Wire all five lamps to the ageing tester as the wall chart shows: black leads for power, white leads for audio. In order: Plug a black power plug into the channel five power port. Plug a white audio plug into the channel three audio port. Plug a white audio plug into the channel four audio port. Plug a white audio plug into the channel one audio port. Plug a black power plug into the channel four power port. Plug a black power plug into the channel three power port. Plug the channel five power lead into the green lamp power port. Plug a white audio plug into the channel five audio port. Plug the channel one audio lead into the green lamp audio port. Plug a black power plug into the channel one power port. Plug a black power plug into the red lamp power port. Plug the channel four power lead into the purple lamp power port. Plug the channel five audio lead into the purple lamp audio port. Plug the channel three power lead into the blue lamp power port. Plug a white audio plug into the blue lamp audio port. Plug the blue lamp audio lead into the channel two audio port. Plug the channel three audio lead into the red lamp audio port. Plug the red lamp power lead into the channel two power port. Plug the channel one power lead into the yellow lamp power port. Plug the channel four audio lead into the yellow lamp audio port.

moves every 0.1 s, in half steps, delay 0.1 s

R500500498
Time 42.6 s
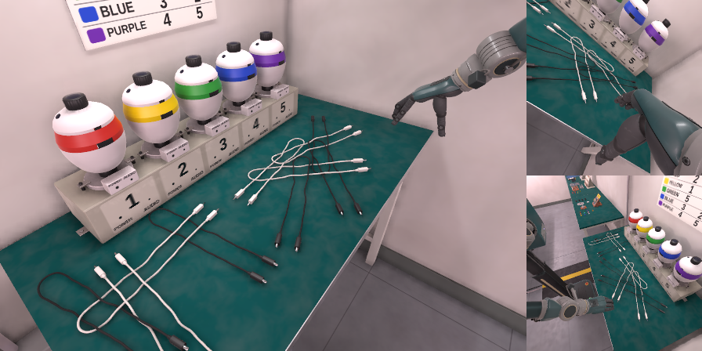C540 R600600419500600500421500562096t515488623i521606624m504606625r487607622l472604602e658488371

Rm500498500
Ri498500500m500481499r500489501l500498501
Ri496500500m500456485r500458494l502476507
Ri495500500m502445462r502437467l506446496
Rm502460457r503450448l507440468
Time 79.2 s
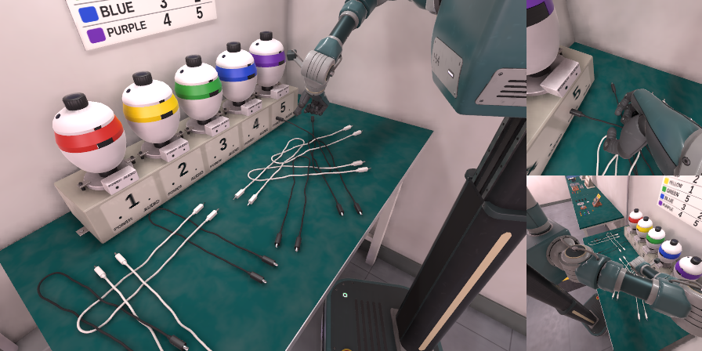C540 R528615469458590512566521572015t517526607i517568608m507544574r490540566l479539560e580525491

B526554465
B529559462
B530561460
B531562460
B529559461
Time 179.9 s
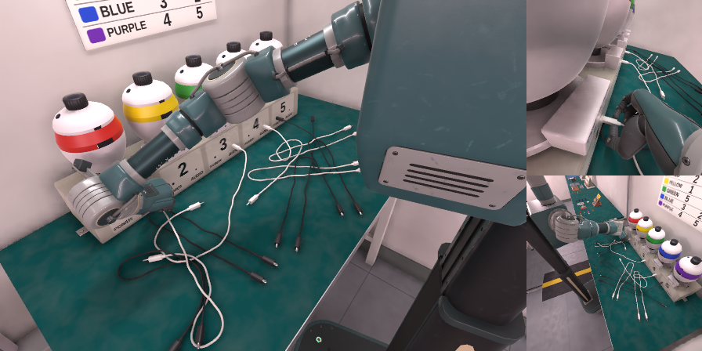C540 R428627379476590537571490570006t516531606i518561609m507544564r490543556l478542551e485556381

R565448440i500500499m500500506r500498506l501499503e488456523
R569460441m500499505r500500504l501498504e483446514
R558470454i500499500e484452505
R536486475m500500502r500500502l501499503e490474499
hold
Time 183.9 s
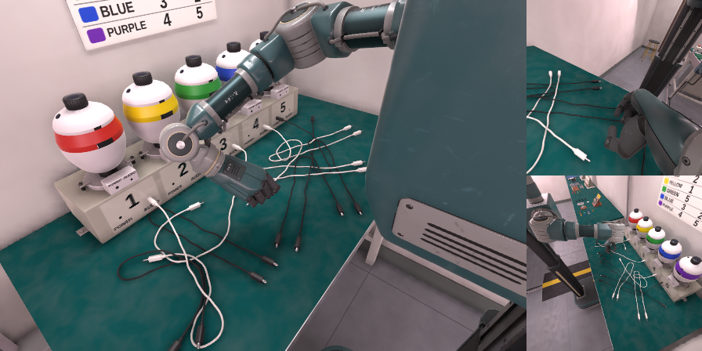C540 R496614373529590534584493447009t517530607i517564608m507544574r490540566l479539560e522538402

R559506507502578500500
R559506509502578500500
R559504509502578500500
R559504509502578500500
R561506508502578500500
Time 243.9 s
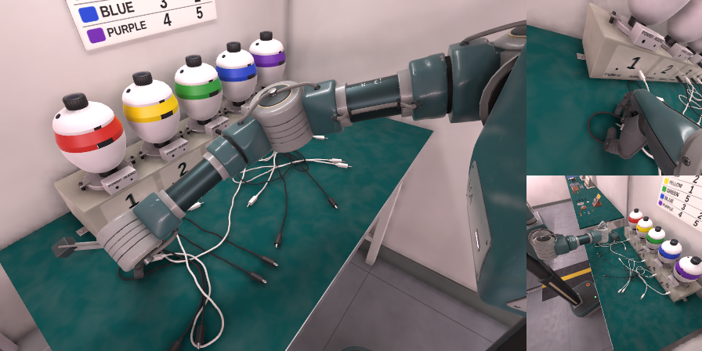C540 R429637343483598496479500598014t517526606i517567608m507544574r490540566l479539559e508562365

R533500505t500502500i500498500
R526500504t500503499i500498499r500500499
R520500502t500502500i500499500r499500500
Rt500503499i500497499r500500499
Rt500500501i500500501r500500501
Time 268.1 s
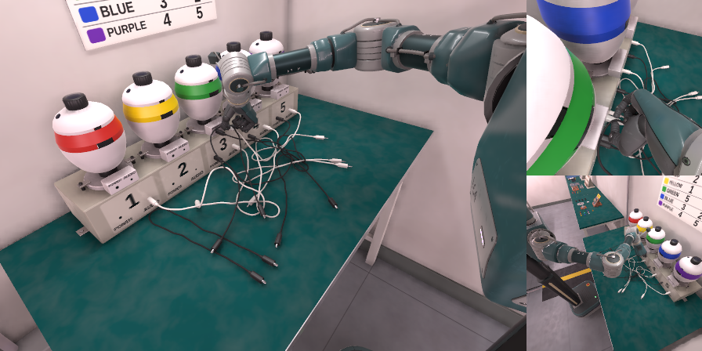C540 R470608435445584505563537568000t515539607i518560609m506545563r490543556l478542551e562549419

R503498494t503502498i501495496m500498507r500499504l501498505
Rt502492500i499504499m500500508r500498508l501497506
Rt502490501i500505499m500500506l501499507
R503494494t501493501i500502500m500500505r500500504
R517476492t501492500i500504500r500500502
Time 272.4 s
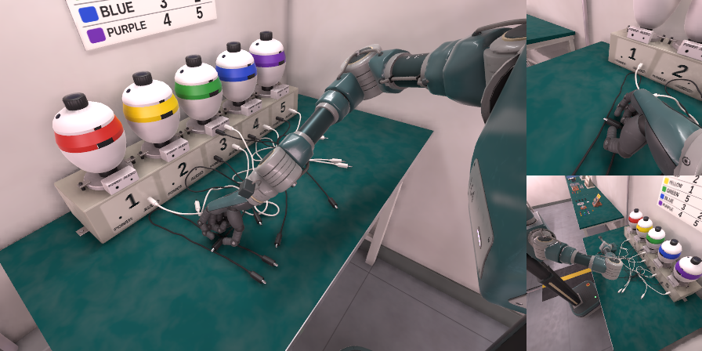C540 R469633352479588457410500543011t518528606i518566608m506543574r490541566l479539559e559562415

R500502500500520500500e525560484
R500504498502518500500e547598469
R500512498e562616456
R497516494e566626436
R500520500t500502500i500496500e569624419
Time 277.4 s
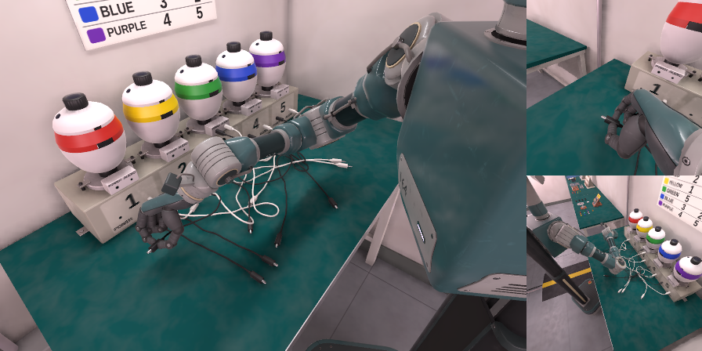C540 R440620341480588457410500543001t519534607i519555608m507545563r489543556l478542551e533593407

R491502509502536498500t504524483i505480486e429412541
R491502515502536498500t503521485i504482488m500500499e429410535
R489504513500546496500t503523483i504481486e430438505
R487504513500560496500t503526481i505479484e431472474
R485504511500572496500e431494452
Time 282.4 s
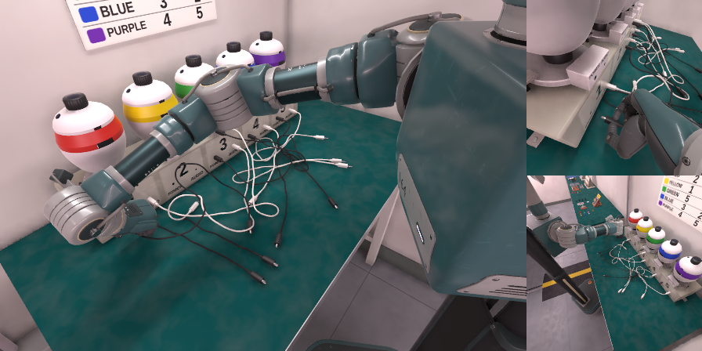C540 R419629360463591519564510576001t519535607i519555608m507545562r489543556l478542551e481559378

R487498509
R491498509
R493498507
R493498507
Rt502524481i505480486
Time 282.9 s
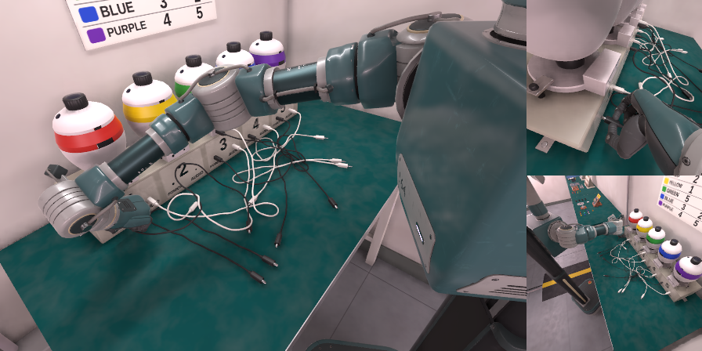C540 R415629363463591519565511575001t519534607i519555608m507545562r489543556l478542551e480558377

Ri505479485
Rt503525480i505478484
hold
hold
hold
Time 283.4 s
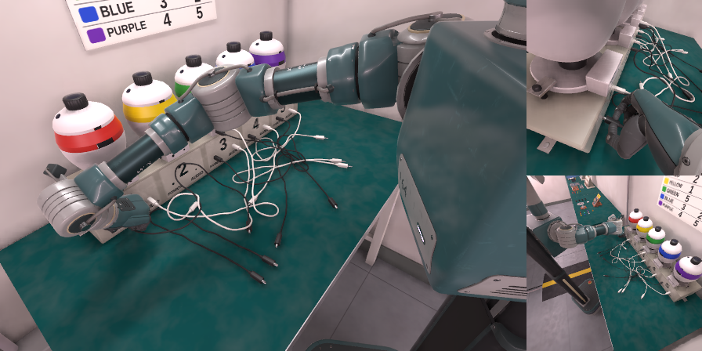C540 R415629363463591519565510576000t518535607i519555608m507545562r489543556l478542551e480558377

R494498505t503525482i506478482
R489498509
R487498509
R485498509
R485498509
R485498511
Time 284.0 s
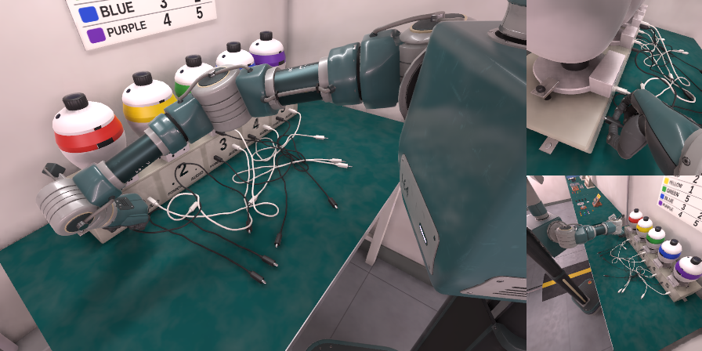C540 R414629364463591519565510575000t517535607i519556608m507545562r489543556l478542551e480558376

hold
R493498507
R491498509
hold
hold
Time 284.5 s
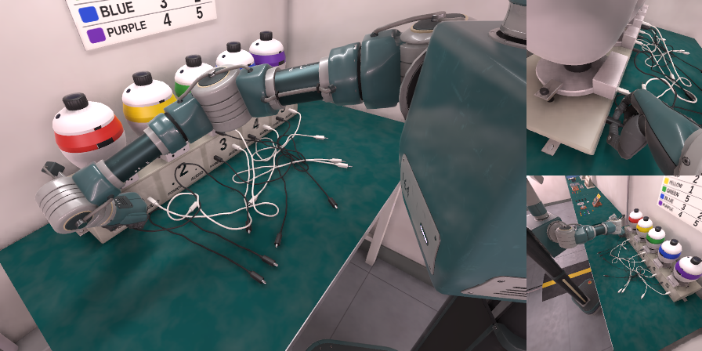C540 R413629365463591519565510576000t516535607i519556608m507545562r489543556l478542551e480558376

hold
R498498502t502513492i503487492
R508498497t501500500i500499500
Rt500499500i500501500
R508498497t500499500i500502500
Rt500498499i500502500
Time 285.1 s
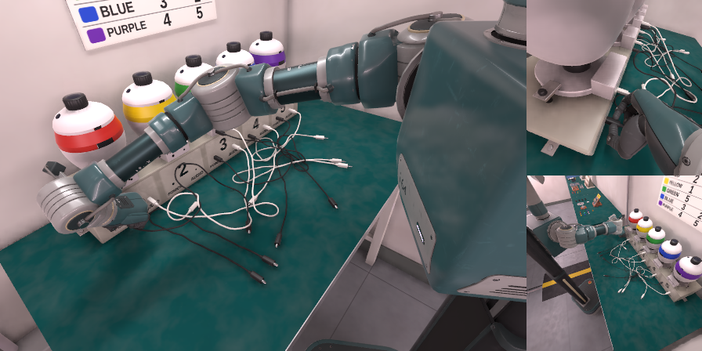C540 R413629365463591519565511575003t517533607i518557608m507545562r489543556l478542551e480558377

R506494495t500499499
R515476491t500494499i499506500m500499502r500499502l500499501
R530452479500502500500t500490501i499510500m500498507r501497503l500499502
R554442459500516500500t500494500i499508499m500499508r500498506l501498505e495464511
R573442441502534500500t500499500m500499507r500500504l501499503e487450493
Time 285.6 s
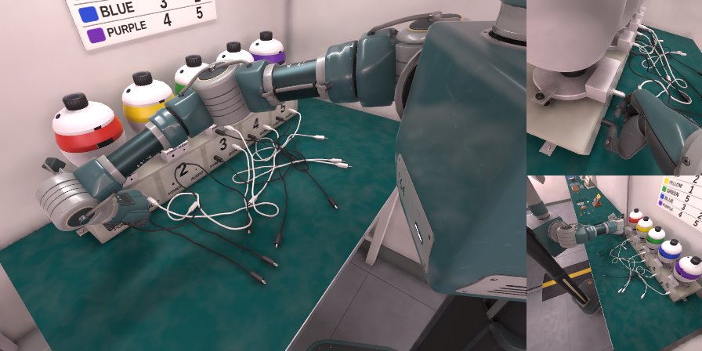C540 R416624363463591519565511575012t517527607i518564608m507544565r490541558l477541552e481556380

R584444434504550498500m500500505r500500503l501498504e484444481
R585442440504560498500m500500504r500500502l501499503e484442477
R582438450502566498500r500500502l501499503e486436481
R578438457502570498500r500500502e491432487
R575438463502572496500r500500502l500500502
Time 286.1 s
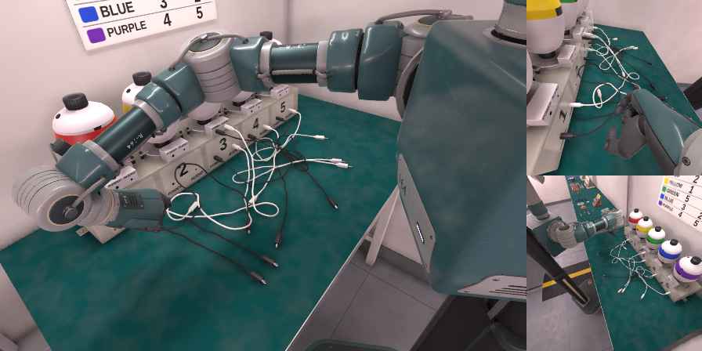C540 R436610350474590534589510544015t517526607i517568607m507543574r490541563l479539558e477542377

R571440463502574496500r500500502
R571442467501576494500
R571448469501576494500
R575460469502574496500
R579476468502574496500
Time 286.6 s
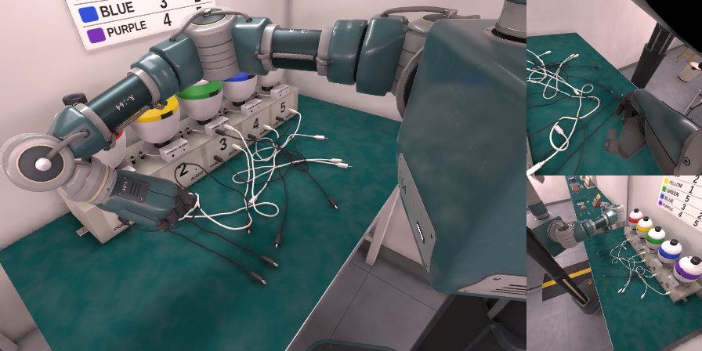C540 R456594342504590543597506478015t517526607i517568607m507543574r490541566l479539560e480535385

R584498470500576496500
R584520474499576494500
R576544479499574494500
R569564482497574494500
R563578484498574496500e548488560
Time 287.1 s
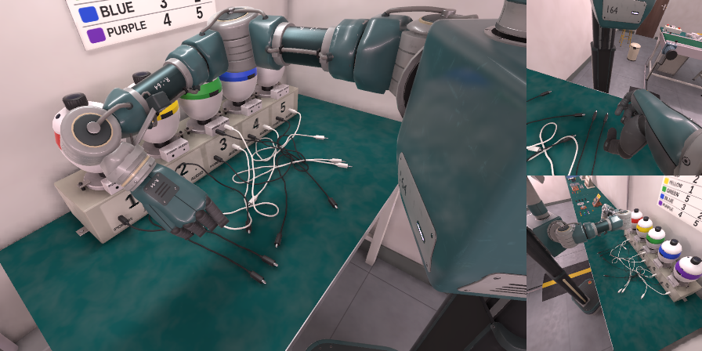C540 R475596336529589534571504429015t517526607i517568607m507543574r490541566l479539560e488538398

R559586488498572496500
R553592491498568498500
R551598491496562498500
R538594494498550498500
R524584496498538500500
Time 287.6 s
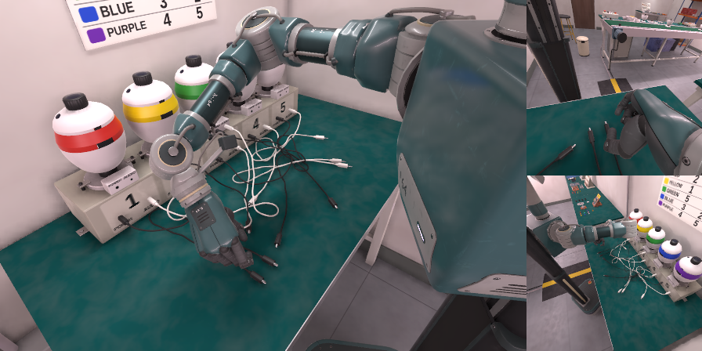C540 R489618333545589510521501402015t517526607i517568607m507543574r490541566l479539560e501542412

R510568497498524500500
R504550498498514500500
R500528500
hold
R502500498
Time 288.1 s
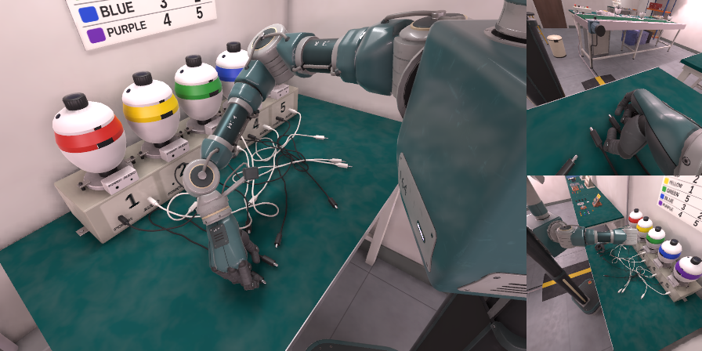C540 R492633332547588500501499400015t517526607i517568607m507543574r490541566l479539560e506551414

hold
R502500498
R500500496502500502500
R495502494502502502500
R495504492
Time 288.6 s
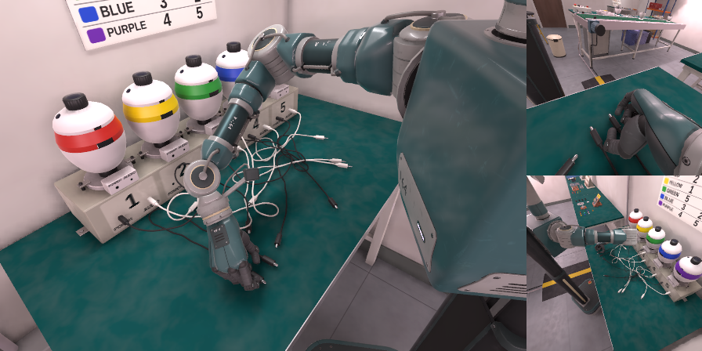C540 R492633332547588500501500400015t517526607i517568607m507543574r490541566l479539560e506551414

R498508496
R500510498
R502512498
R502512498
R502512498
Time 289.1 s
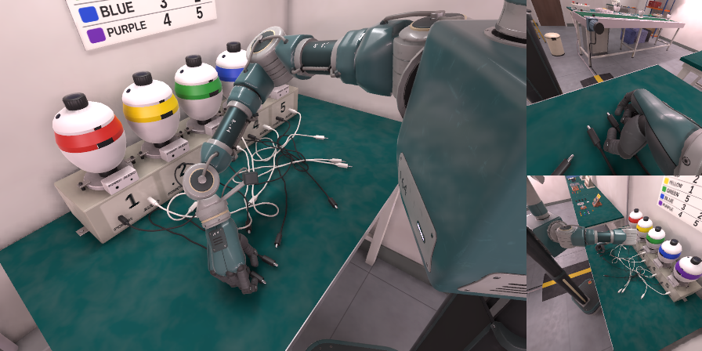C540 R491635332546589500500500400015t517526607i517568607m507543574r490541566l479539560e505552413

R502512498
R502512498
R502512498
R502500498
hold
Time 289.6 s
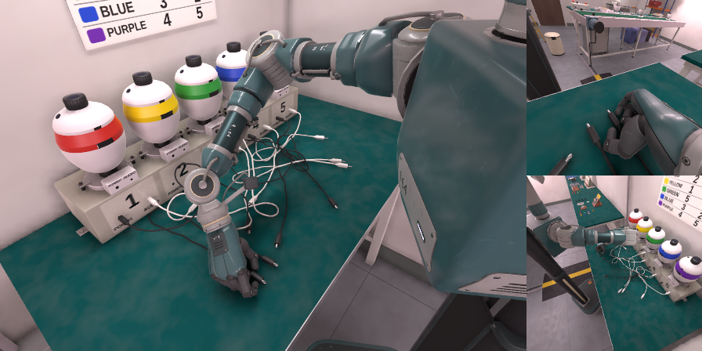C540 R491638332547588500500500400014t518526606i517568607m507543574r490541566l479539560e504553413

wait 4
Rt500501500i500499500
Rt500505500i500495500
hold
Rt500504500i500495500
Ri500495500
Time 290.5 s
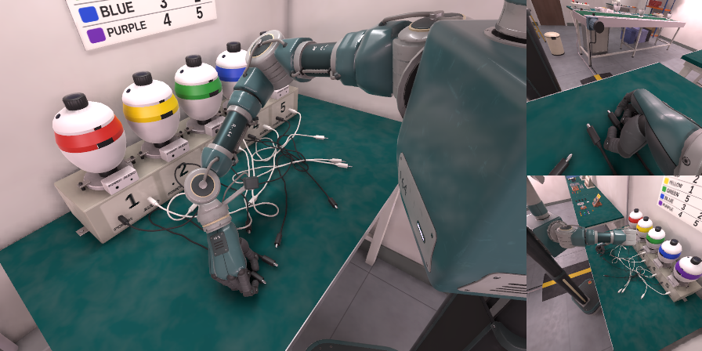C540 R491638332546589500500500400009t517529606i518564608m507543574r490541566l479539560e504553413

Rt500502500
Rt500502500i501495500
Rt500503500i501495500
Rt500501499i500498499
Rt501505497i501496497m500500498r500500498l500501498
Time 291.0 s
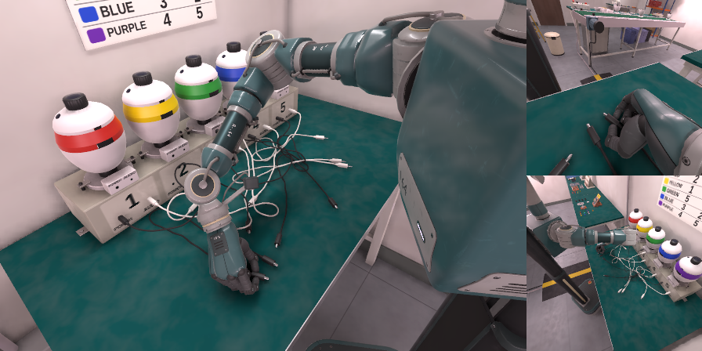C540 R491638332547589500500500400004t517532607i519558608m507543574r490541566l479539560e504553413

Rt501507496i501494495m500500497r500500497l501500497
Rt501504498i501496497m500500497l501501497
R502498498t500503500i500495499m500500497r500500497l501501497
R502488498i501495499m500500497r500500497
R502474498t500503499m500500497l500500498
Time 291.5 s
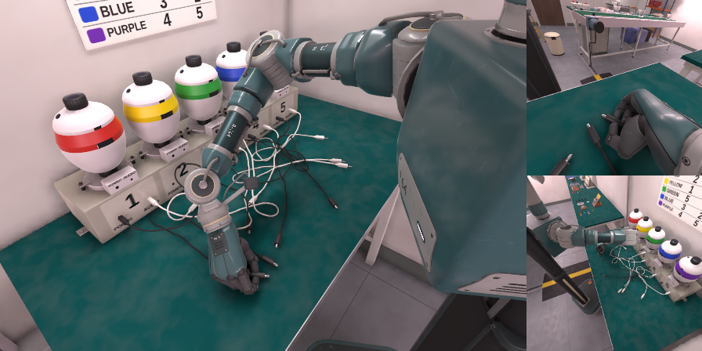C540 R491638332547589500500500400001t518534605i518558607m507543571r490541563l479540556e504553413

R502454498t501505498i501494497m500500497r500500497l500500498
R504436498
R502446498m500500497r500501497l500501498
R502472498
Rm500500497r500501498l500501498
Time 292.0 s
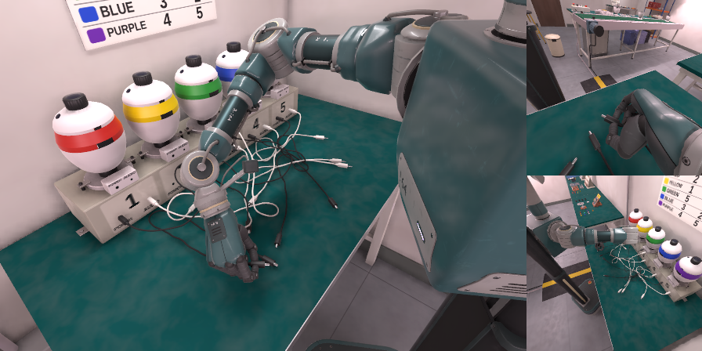C540 R491627332546589500500500400001t517534606i518557608m507544566r490541558l479541553e506547415

Rm500501498r500501498
hold
Rm500501499r499501499
hold
R494482503t501508497i502491495r500501500
R483460510t502511495i503489493
R458452522500482502500i502489493
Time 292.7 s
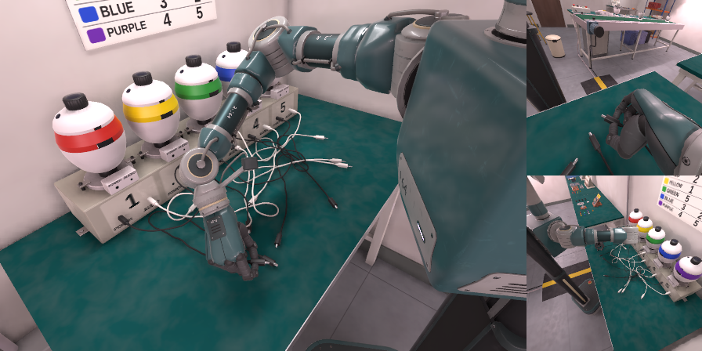C540 R491626332547588500500500400001t517534606i519557608m507545563r490543556l478542551e506546416

R437460534502460500500t502511495i499488493
R423472539502440500500t503513494i498487492
R423478539504430500500t504515492i501485490
R431482537504424502500t504518489i499483487
R435482534504420504500t505520488i504481486
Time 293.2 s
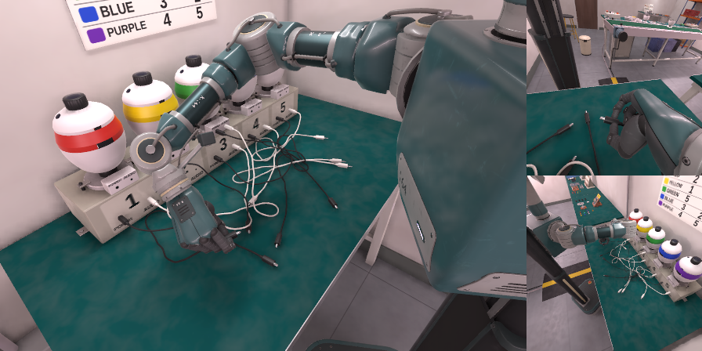C540 R476617341543589517534501406001t517535606i520556608m507545563r490543556l478542551e496543407

R441486532502420504500t504523486i505479484
R443488531502420502500t504524485i505478483
R447490531504420502500
R447488531504420504500t505524484e464476437
R447488531502420504500e473474448
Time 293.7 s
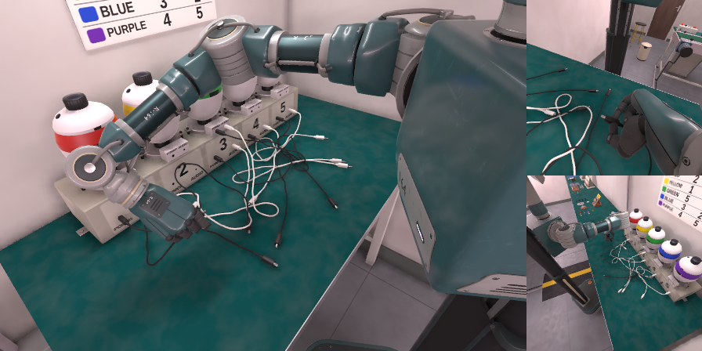C540 R460613350521589540585504448000t517535606i519556608m507545563r490543556l478542551e483541390

R447486533502420504500
R445488531502420504500
R443486531500420504500
R440484526500420504500
R438482520498422504500
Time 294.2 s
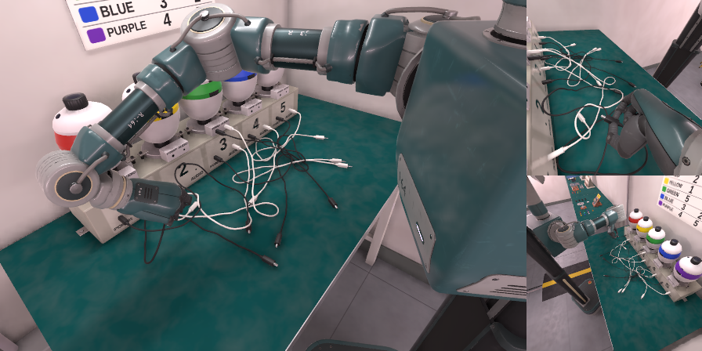C540 R445610359488589544599507512000t518535606i519556608m507545563r490543556l478542551e479534381

R444484499500424504500
R453486474500428502500
R458496480500436502500
R455504508498448502500t504521487i505479484
R459510532498466502500t504517490i504483487m500501499r499501499l500501499
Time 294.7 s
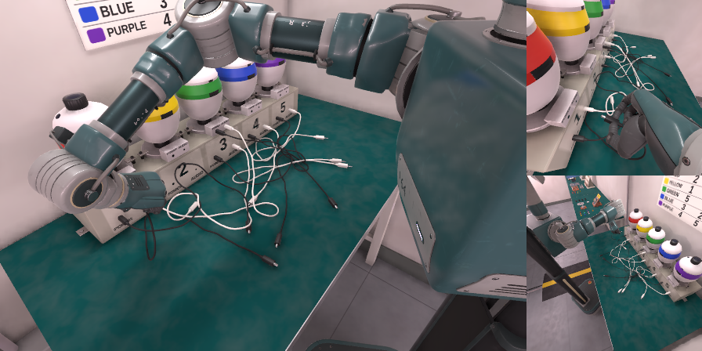C540 R430607358463589527573509568000t518535606i519556608m507545563r490543556l478542551e478528379

R465508533498480502500t504516491i504484488
R478504520t503518490i504483488r500500499
Rt503513493i503486491
Rt503511495i503488493
hold
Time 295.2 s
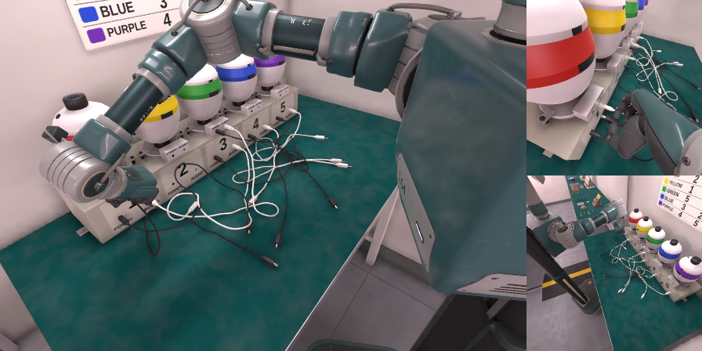C540 R422609364458589519560511580001t518535606i519556608m507546562r490543555l478543550e480528383

Rt502511495m500499501
hold
R498498500498500498500
R489498507493504493500
R481496514489506487500
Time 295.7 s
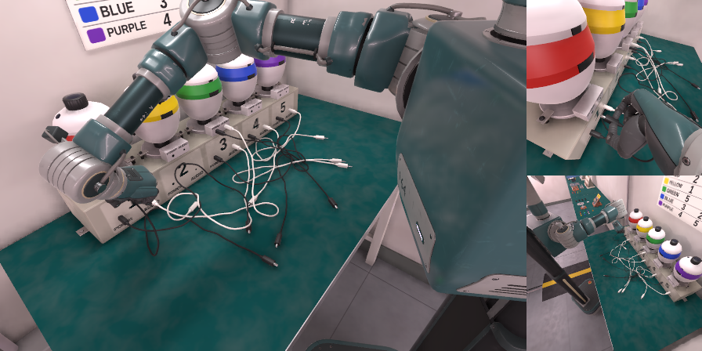C540 R422609364459589519560511579001t518535606i518556608m507545563r490543555l478543550e480528383

R483498514
R489498509
R493498507500500500500
R492498505
Ri503488492r500500501l500499501
